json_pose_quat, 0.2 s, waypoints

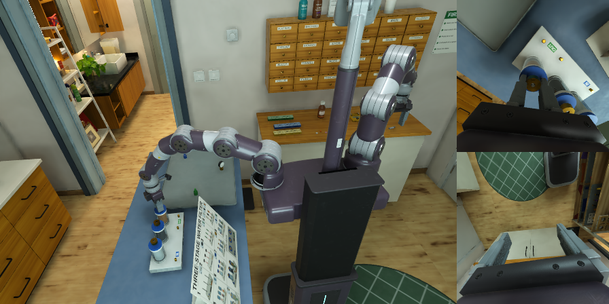R 298 -419 427, 0 0 -100, 0 100 0, 94. L 215 707 147, 0 0 -100, -86 -51 0, 27. Base. Camera -720 404 1111, 81 -5 -59, -10 -99 -6
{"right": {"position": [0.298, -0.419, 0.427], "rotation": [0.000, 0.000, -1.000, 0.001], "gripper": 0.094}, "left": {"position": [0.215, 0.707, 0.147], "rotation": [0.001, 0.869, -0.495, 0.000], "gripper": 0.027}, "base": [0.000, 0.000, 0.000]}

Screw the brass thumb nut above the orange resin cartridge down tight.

{"right": {"position": [0.298, -0.420, 0.427]}, "left": {"position": [0.216, 0.707, 0.150], "rotation": [0.002, 0.732, -0.681, 0.001], "gripper": 0.023}}
